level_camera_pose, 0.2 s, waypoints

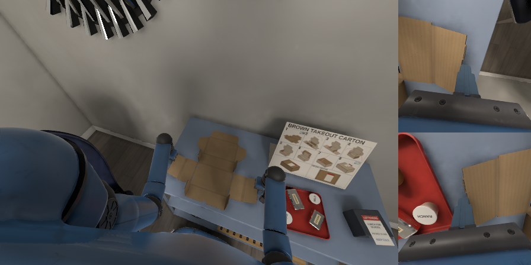R 325 857 266, 1 100 0, -94 1 34, 0. L -174 854 444, -1 100 1, -94 -1 33, 0. Base. Head 20 52. Camera 1701, 0 79 62, 100 0 0
R581714316501600500406501534000 L457713361499600501406499533000 B500500500 E500500

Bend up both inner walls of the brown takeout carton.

R579711317500600500406500534000 L459711360500600500406500534000
